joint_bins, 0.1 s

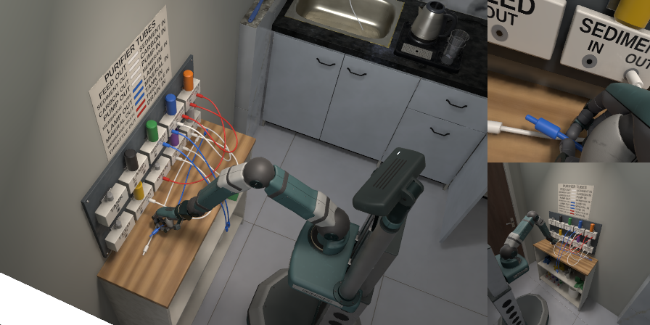R joints -10 48 103 -13 34, 672 139 829, 11 36 -93, 96 -28 0, 0, tips 18 43 107, 18 59 107, 7 44 66. Torso joints 625. Base. Camera 115 889 2517, 18 -57 -80, -92 -38 6

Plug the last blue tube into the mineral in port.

128 128 128 128 128 0 128 128 128 128 128 128 128 128 128 128 128 128 128
